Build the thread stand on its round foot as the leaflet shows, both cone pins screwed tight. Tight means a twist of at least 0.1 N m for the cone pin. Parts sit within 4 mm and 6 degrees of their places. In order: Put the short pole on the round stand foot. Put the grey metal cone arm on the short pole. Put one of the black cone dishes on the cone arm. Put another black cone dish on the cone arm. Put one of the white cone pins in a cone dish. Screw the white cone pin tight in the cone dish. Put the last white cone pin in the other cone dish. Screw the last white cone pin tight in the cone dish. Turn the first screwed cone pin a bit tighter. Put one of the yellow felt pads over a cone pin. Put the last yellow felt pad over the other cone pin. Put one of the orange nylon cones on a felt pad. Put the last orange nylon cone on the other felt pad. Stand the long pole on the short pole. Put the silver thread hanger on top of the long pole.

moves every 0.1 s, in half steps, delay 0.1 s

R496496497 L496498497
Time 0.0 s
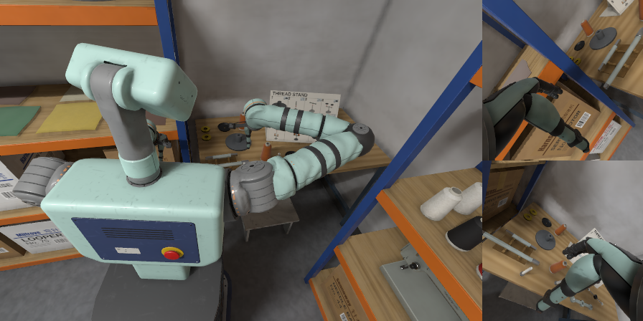C545 R516643423500600500502500600080t513490603i518589604m503589605e582595366 L430664420500600500498500400081t513510603i518411604m503411605e406678360

L490520489497494495500
L477554475493486485500
L469574466488480479500e400518447
R496496497 L465582463487478477500e380506446
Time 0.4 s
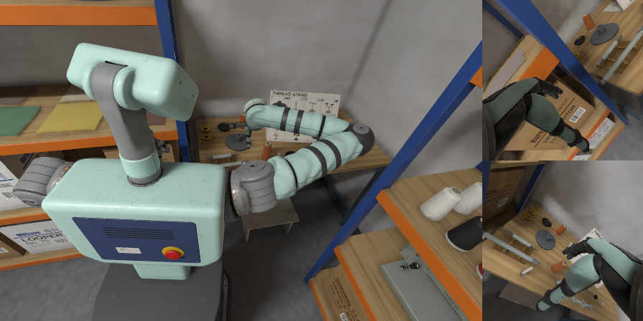C545 R516643423500600500502500600080t513490603i518589604m503589605e582595366 L428672417507600496506496400081t513510603i518411604m503411605e399681356

L464586461486476475500e391500432
L464590461486476475500e419498416
L466592461486476475500e440496409
L465592459486476475500
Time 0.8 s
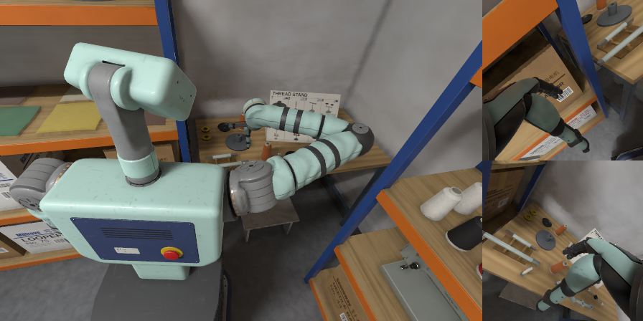C545 R515643423500600500502500600080t513490603i518589604m503589605e582594366 L421692408526596489522483404081t513510603i518411604m503411605e377681341

L464590460486476475500
L464590461486476475500
L466592461488476475500
L465592459488474475500
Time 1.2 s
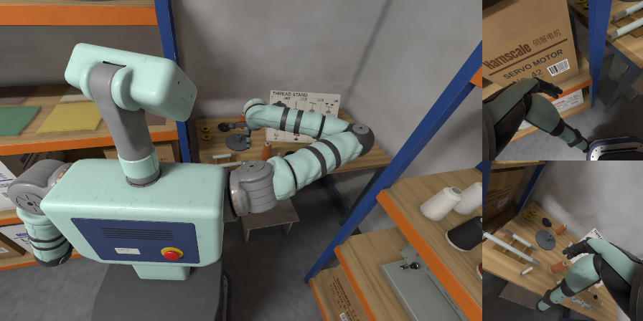C545 R516643423500600500502500600080t513490603i518589604m503589605e582595366 L414712400545588485534467412081t513510603i518411604m503411605e368679322

L465592459486474475500
L467592458487476477500
L467592458487476477500
L465590459487476477500
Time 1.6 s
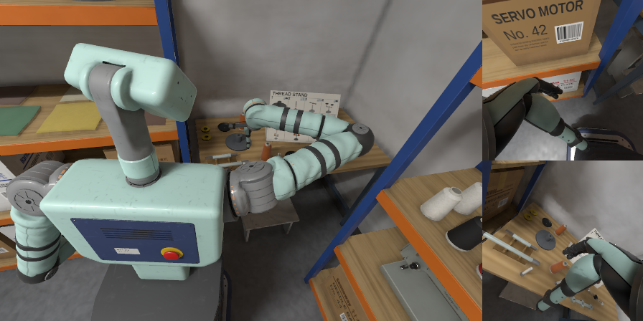C545 R515643423500600500502500600080t513490603i518589604m503589605e582595366 L407733391563576486542451423081t513510603i518411604m503411605e366676310

L465590459487474477500
L468592460487474477500
L468592460487476477500
L468590460487476477500
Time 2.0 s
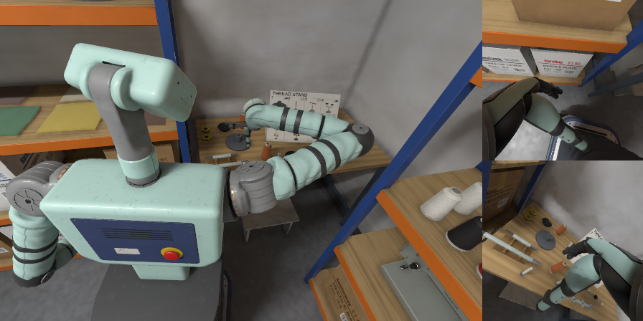C545 R515643423500600500502500600080t513490603i518589604m503589605e582595366 L400754382578562492545436438081t513510603i518411604m503411605e366675307

L469582462488478479500
L473570466490480483500
L475564470491482485500
L478562471491484486500
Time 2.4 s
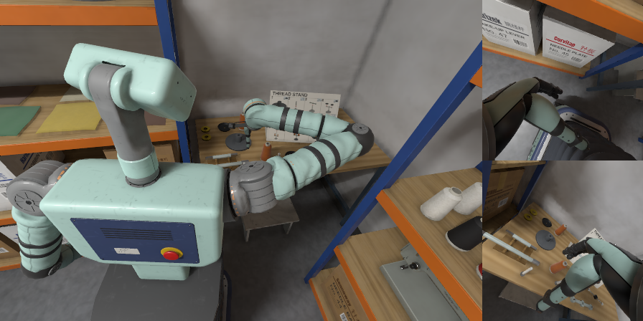C545 R515643423500600500502500600080t513490603i518589604m503589605e582595366 L394771375588548501543424451081t513510603i518411604m503411605e366677313

L485544478493488490500
L496518491
hold
L499498498
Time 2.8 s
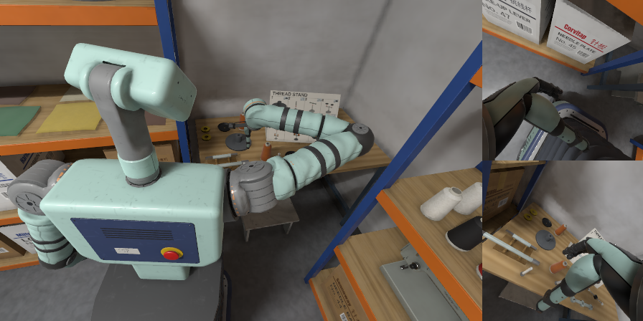C545 R515643423500600500502500600080t513490603i518589604m503589605e582595366 L392779372590543506541419457081t513510603i518411604m503411605e372680321

hold
hold
hold
L499496498
hold
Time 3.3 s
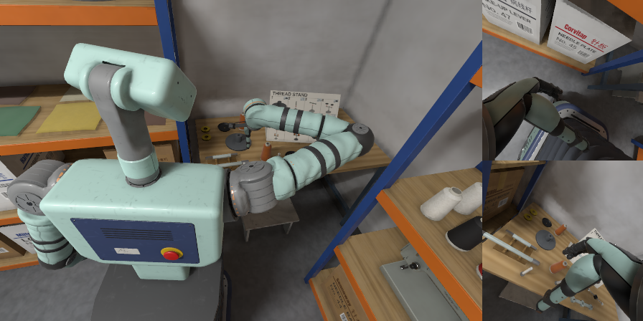C545 R515643423500600500502500600080t513490603i518589604m503589605e582595366 L392779372590543505541419457081t513510603i518411604m503411605e371680321

hold
hold
B505499504
B517498516
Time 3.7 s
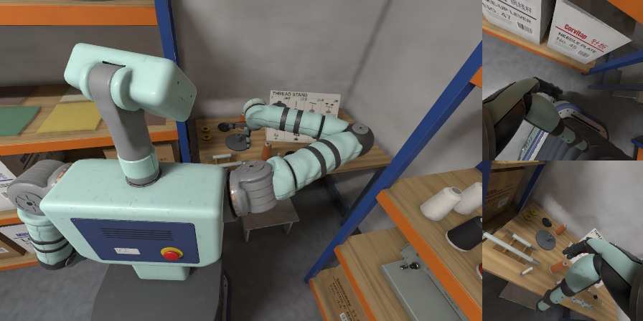C545 R515643423500600500501500600080t513490603i518589604m503589605e582595366 L391779372590543505541419457081t513510603i518411604m503411605e371680320

L501498502 B531496530
B543495541
B551495547
B553495549
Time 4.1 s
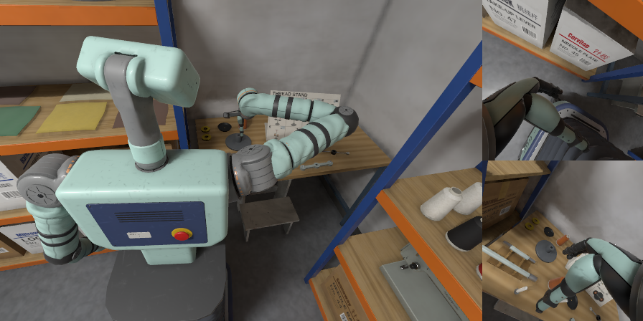C545 R507642443500600500491500600080t513490603i518589604m503589605e580595389 L389778380589543515545420461081t513510603i518411604m503411605e373680326

B548495545
B538496535
B524497522
hold
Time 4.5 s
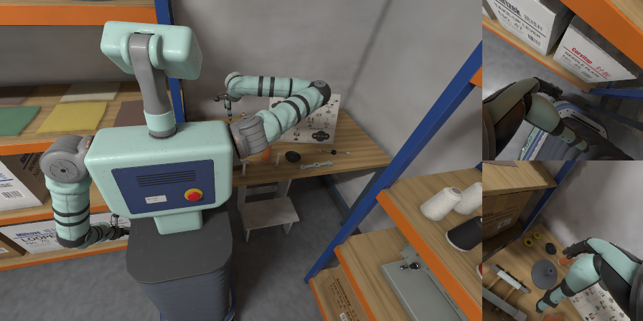C545 R493643470500600499479501598080t513490603i518589604m503589605e572594425 L384779392587543525550419468081t513510603i518411604m503411605e375680335

hold
hold
hold
hold
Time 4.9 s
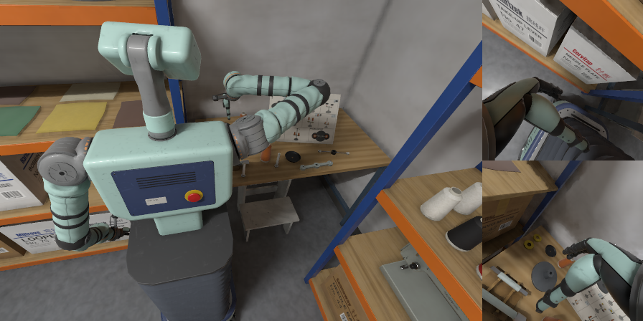C545 R493642468500600500479500598080t513490603i518589604m503589605e571594429 L384778390586543526550420467081t513510603i518411604m503411605e376680336

hold
hold
hold
hold
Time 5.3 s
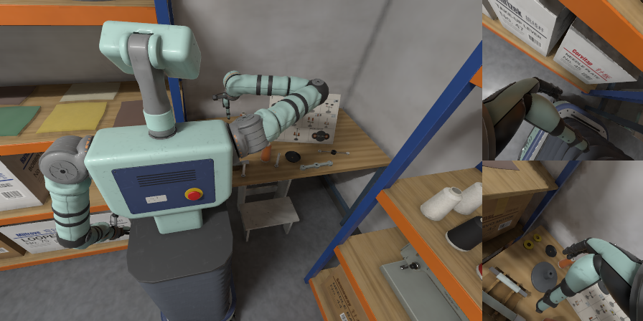C545 R492643470500600499479501598080t513490603i518589604m503589605e570595430 L383779392586543526550419468081t513510603i518411604m503411605e376680336

hold
R500500500 L500500500
R498514501e500520504 L500512500e505516502
R500532500e501540506 L501530497e510534498
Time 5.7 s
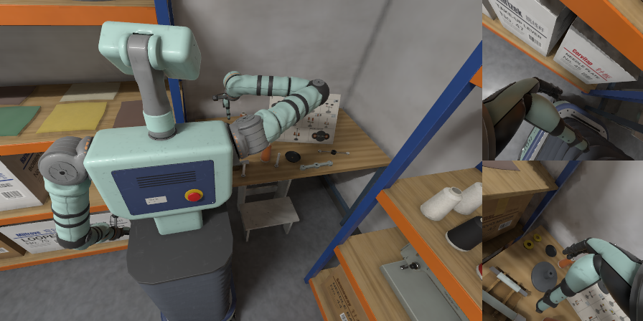C545 R493643469500600500479500598080t513490603i518589604m503589605e571595429 L383779391586543526550420468081t513510603i518411604m503411605e376680337

R500542500e502550508 L502542495e508546498
R500540500e502548508 L499542498e507546501
R501532497e503542505 L498534501500500500500e505542496
R500516496e502528504 L501518502e506528493
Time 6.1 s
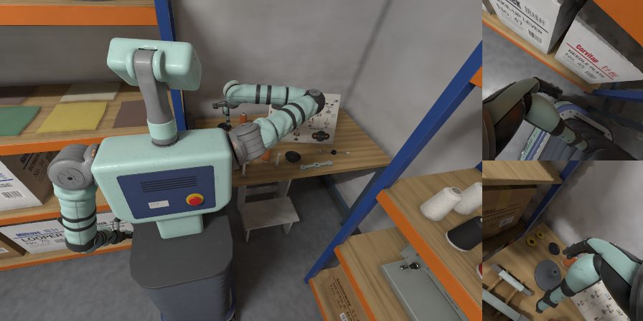C545 R492653469500600499479501598080t513490603i518589604m503589605e571605431 L384789391587543526550419468081t513510603i518411604m503411605e378689337

L499502503e505510496
R500494496 L500496500
hold
hold
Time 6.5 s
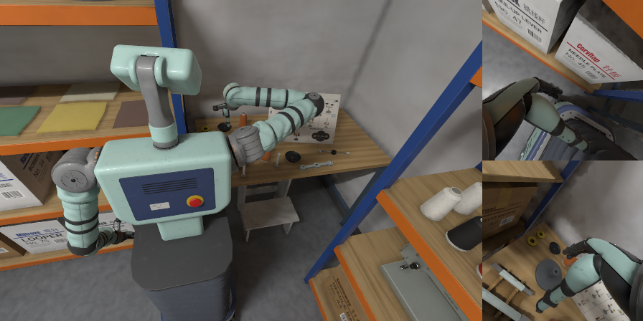C545 R493654469500600500479500598080t513490603i518589604m503589605e571608431 L384790391587543525550419468081t513510603i518411604m503411605e378692336

hold
R496526502t500505501i500495501m500495500
R493554503t500510501i500490501m500489500
R490576507t500511501i500488501m500488500
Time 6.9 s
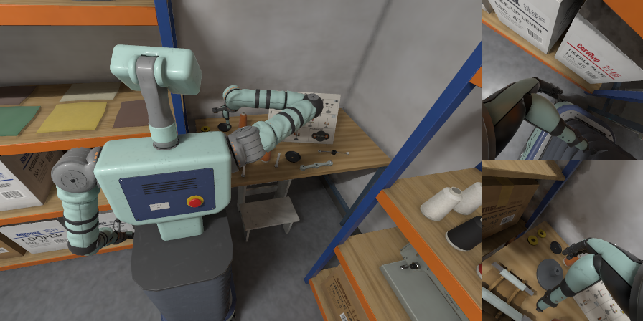C545 R492658470500600499479501598080t513493604i518585605m503587605e571610432 L384790391587543526550419468081t513510603i518411604m503411605e378692336

R488592508500498500500t500512500i500489500m500488500
R486600509t500511500i500489500m500488500
R487600510t500511500i500489500m500488500
R487600510503498501500t500505500i500498500m500498500
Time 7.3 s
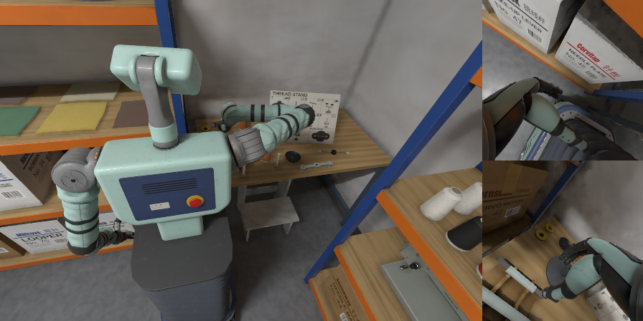C545 R489679472500600499478501598051t513507605i518570606m503571605e568623436 L384790391587543526550419468081t513510603i518411604m503411605e378692336

R488596508t501516498i500491499m500495499
R490584507t500502500i500497500m500497500
R492570506t500507499i500493499m500495499
R493556503t500496500i500501500m500499500
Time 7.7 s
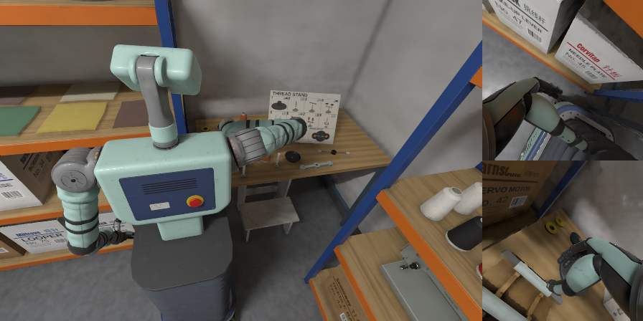C545 R487700474500600499477501597035t513517604i518563605m503565605e564638437 L383790391587543526550419468081t513510603i518411604m503411605e378692336

R495542503t500497500
R496522502
R500506500500498500500
hold
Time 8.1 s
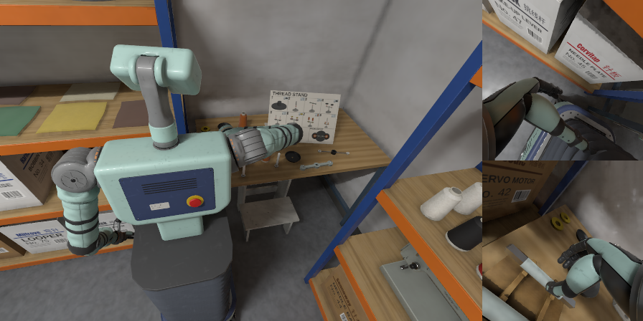C545 R486708475500600500477500597037t513514604i518564605m503564605e562645436 L383790391587543526550419468081t513510603i518411604m503411605e378692336

hold
R499496498
hold
R499504498
R499516498502502499500e496508500
R499524498e494512501
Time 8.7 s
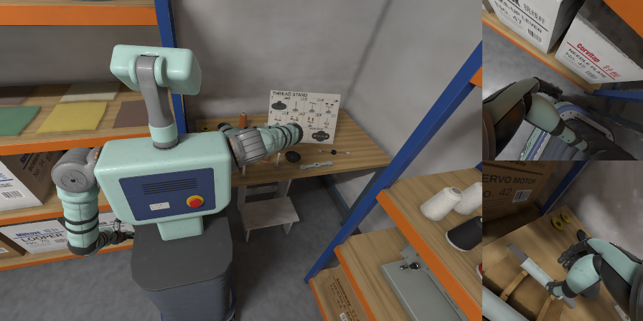C545 R486708475500600499476501597037t513514604i518564605m503564605e562645436 L383790391587543526550419468081t513510603i518411604m503411605e378692336

R499526498
R501526497
R501524497
R499522498
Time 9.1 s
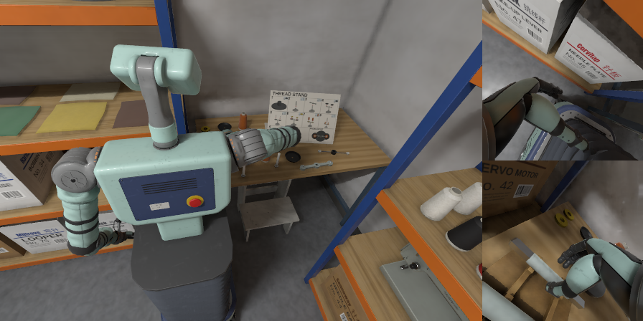C545 R486714475500600500477500597037t513514604i518564605m503564605e561648436 L383790391587543526550419468081t513510603i518411604m503411605e378692336

R499516498
R501508497501500502500
hold
hold
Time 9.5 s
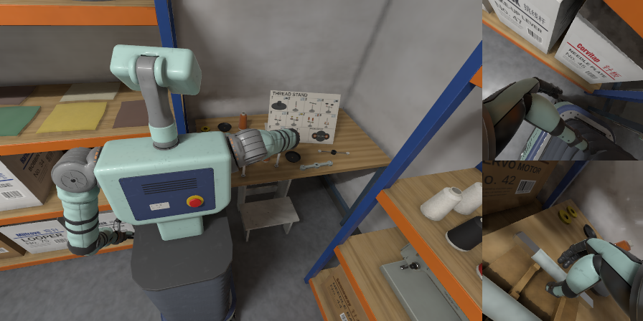C545 R485719475500600500477500597037t513514604i518564605m503564605e560651435 L383790391587543526550419468081t513510603i518411604m503411605e378692336

hold
Rt500505500i500495500m500496500
hold
Ri500495500m500496500
Rt500504500i500495500m500496500
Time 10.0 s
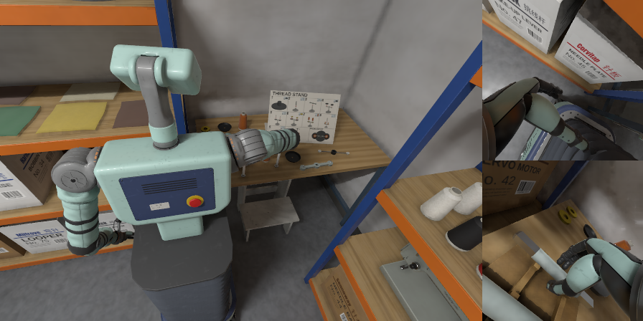C545 R486719475500600500477500597030t513518604i518560605m504561605e560651435 L383790391587543526550419468081t513510603i518411604m503411605e378692336

Ri500495500m500496500
Rt500503500i500495500m500496500
Rt500504500i500495500m500496500
Ri500495500m500496500
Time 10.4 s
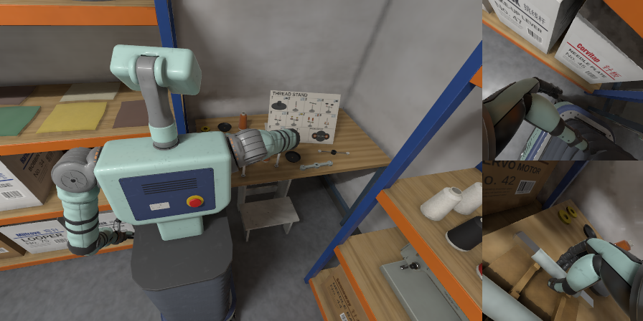C545 R486719475500600500477500597021t513521604i518554605m504556605e560651435 L383790391587543526550419468081t513510603i518411604m503411605e378692336

Rt500504500i500495500m500496500
Rt500499500i500500499m500496500
Ri500500499m500496500
Rt500504499i500496499m500500499
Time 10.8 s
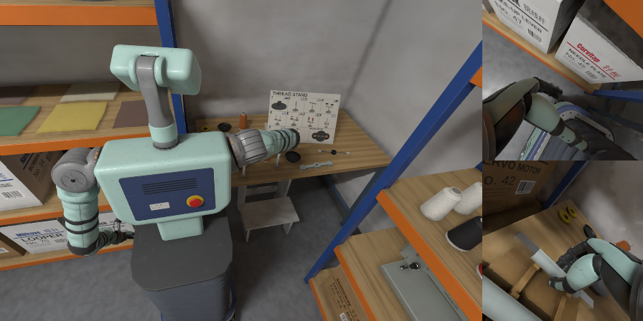C545 R486719475500600500477500597018t513522605i518552605m504552605e560651435 L383790391587543526550419468081t513510603i518411604m503411605e378692336

Rt500511497i500492498m500499499
Rt501516496i499489497m500498499
Rt501516496i499489497m500496499
hold
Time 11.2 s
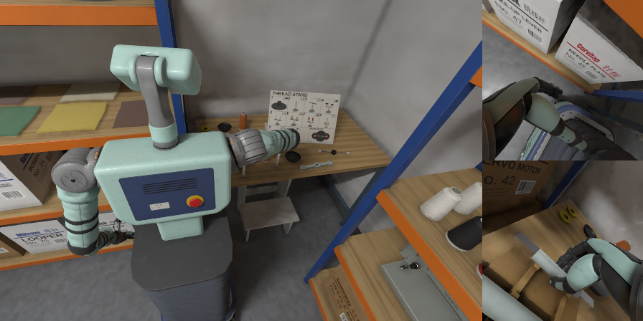C545 R486719475500600500477500597015t513524604i518551605m503552605e560651435 L383790391587543526550419468081t513510603i518411604m503411605e378692336

hold
R500496500i499489496m500496498
hold
R501496497
hold
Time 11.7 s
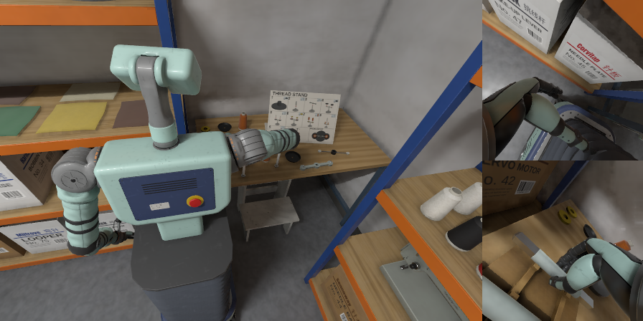C545 R486718475500600500477500597015t512524604i517551606m503552605e560651435 L383790391587543526550419468081t513510603i518411604m503411605e378692336

hold
R499470498
R500444500
R503432507501500493500
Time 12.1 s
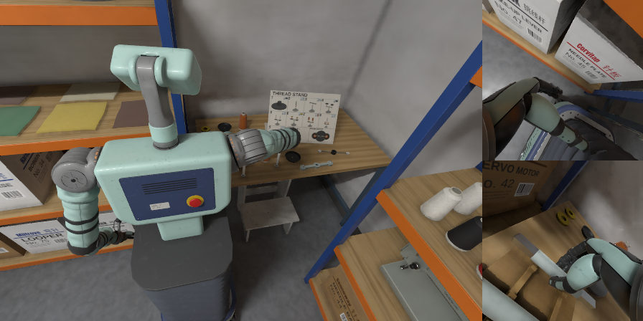C545 R486714475500600500477499597015t512524604i517551606m503552605e561650435 L384790391587543526550419468081t513510603i518411604m503411605e378692336

R508432516504500485500
R509448520507500477500e484468527
R510466522507500468500
R510474526508500465500
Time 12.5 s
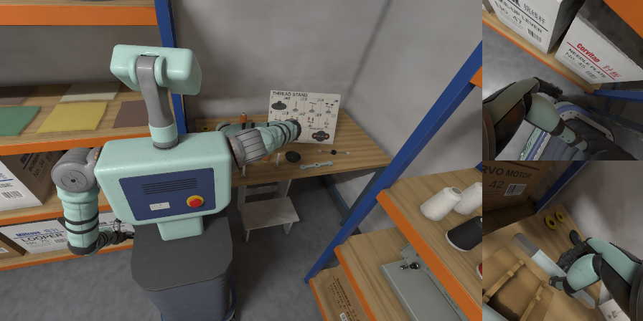C545 R488703479513599504477499597015t512524604i517551606m503552605e560642439 L384790391587543526550419468081t513510603i518411604m503411605e378692336

R511478528508500465500
R513478527510500464500
R513480527510500464500
R513480527509502463500
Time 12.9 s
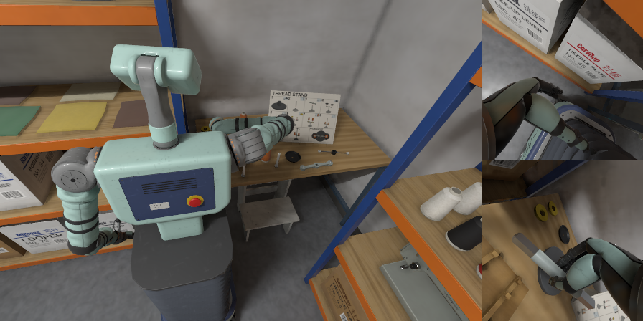C545 R492698485539592510477499597015t512524604i517551606m503552605e553641445 L383790391587543526550419468081t513510603i518411604m503411605e378692336

R513480527509502463500
R511482528510500464500
R511482528510500464500
R513482527510500464500
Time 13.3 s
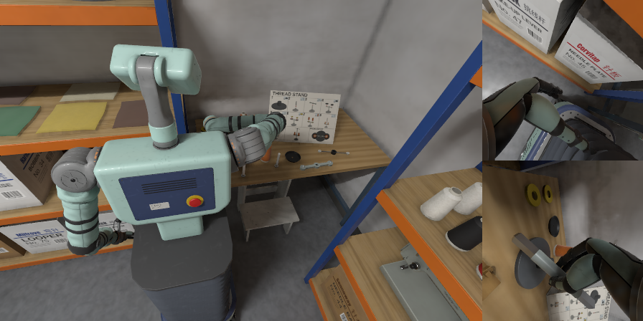C545 R495694492562577515477499597015t512524604i517551606m503552605e546641449 L383790391587543526550419468081t513510603i518411604m503411605e378692336

R514480526510500464500e469496514
R514482526510500464500
R513482527510500464500i500488495m500497499
R514482526508500465500
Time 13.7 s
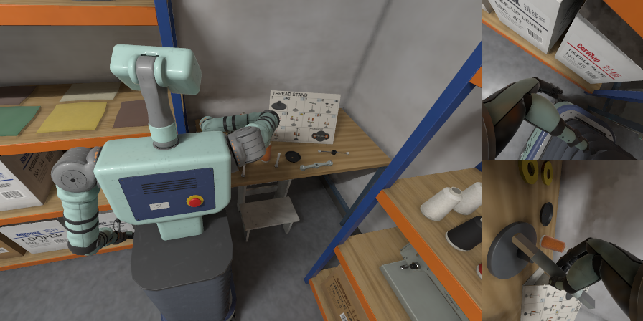C545 R499690499581556519477499597015t512524604i517551606m503552605e539641452 L383790391587543526550419468081t513510603i518411604m503411605e378692336

R514482526508500465500
R515482528510500464500
R517484527511500466500
R514484526509500467500
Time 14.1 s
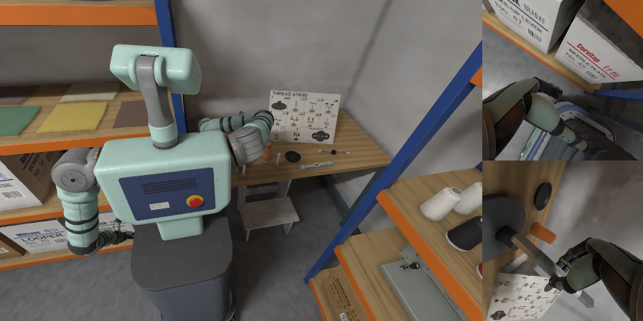C545 R503686505593531522477499597015t512524604i517550605m503552605e533642454 L383790391587543526550419468081t513510603i518411604m503411605e378692336

R517484527508498465500e476492509
R518488529509498467500e476490509
R518492529509500472500
R511508519504500485500
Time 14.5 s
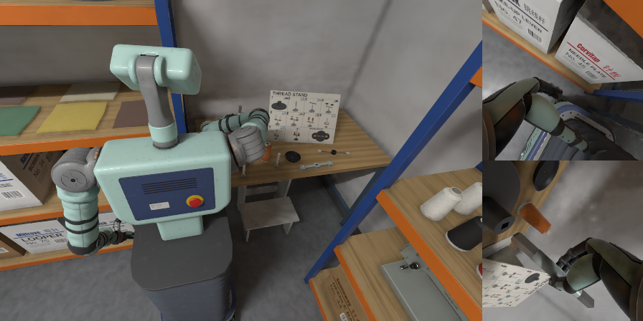C545 R507683512597505523477499597015t512524604i517550605m503552605e528641455 L383790391587543526550419468081t513510603i518411604m503411605e378692336

R505522506
R504516500
hold
R501496497500500500500
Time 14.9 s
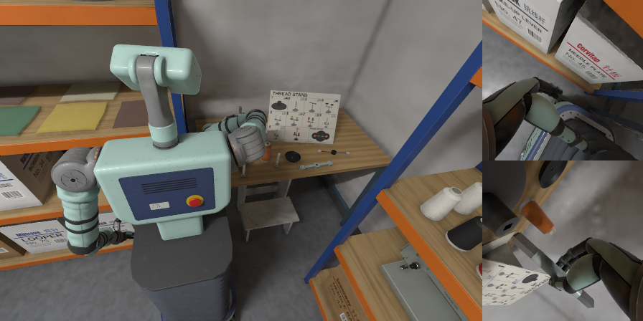C545 R508686514597501523477499597015t512524604i517550605m503552605e525643455 L383790391587543526550419468081t513510603i518411604m503411605e378692336

hold
R499498498
R499504498503500501500
R499510498504500503500
R500510500
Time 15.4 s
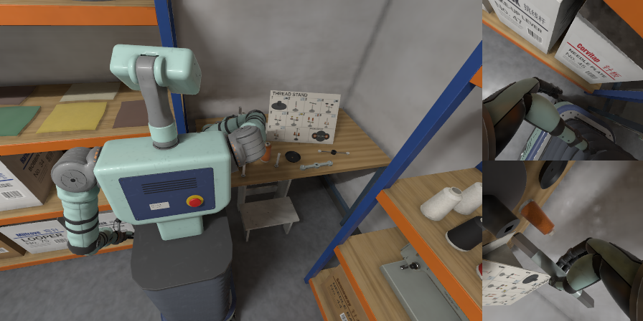C545 R508687514597501523477498597015t512524604i517550605m503552605e525643455 L383790391587543526550419468081t513510603i518411604m503411605e378692336

R500506500
R501504497
R501506497
R501512497
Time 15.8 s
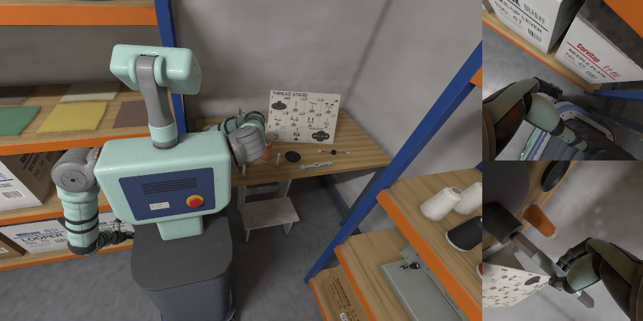C545 R508690515597501523477497597015t512524604i517550605m503552605e524645455 L383790391587543526550419468081t513510603i518411604m503411605e378692336

R501518497
R501520497
R501522497
R501522497e482508499
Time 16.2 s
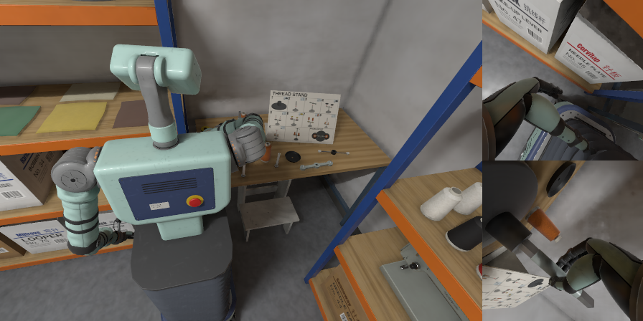C545 R508694515597501523477497597015t512524604i517550605m503552605e522647454 L383790391587543526550419468081t513510603i518411604m503411605e378692336

R499520498
R499520498
R502518499
R501510497
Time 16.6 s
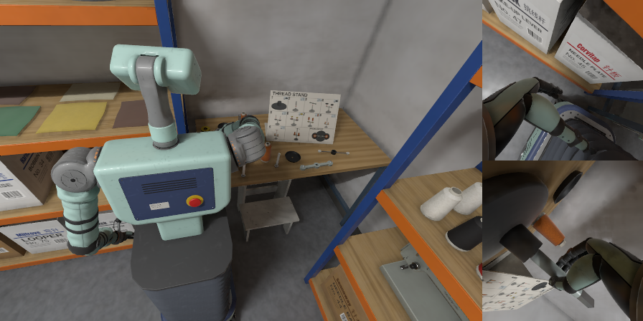C545 R507700515597501523477497597015t512524604i517550605m503552605e519650453 L383790391587543526550419468081t513510603i518411604m503411605e378692336

Rt503515496m500498500
hold
hold
Rt502507498i500494498m500499499
Rt501500500i501500500m500500499
